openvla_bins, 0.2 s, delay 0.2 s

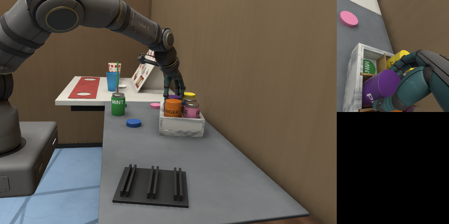R 14 -50 836, -8 96 28, 58 -19 79, 58, tips 13 4 105, 18 74 105, 3 74 106. Base. Camera 293, 7 -95 -29

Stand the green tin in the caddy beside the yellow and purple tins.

107 109 131 129 116 124 183 128 128 128 128 128 128 128 128 128 128 128 128
